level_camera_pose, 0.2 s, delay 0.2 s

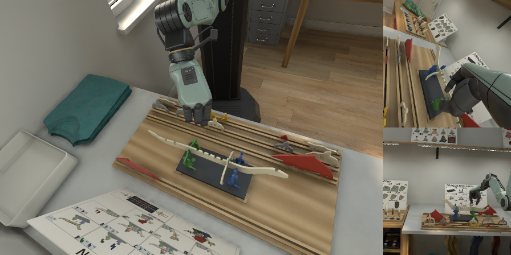R -40 464 332, -6 100 -7, 26 -5 -96, 13, tips 19 34 149, 21 79 150, 8 52 89, -13 48 79. Base. Camera 656, -12 84 53, 99 14 0
R490616333494600493526495404013t500500500i500500500m500500500r500500500 B500500500

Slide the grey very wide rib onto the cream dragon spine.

R481620348499600492567495426013
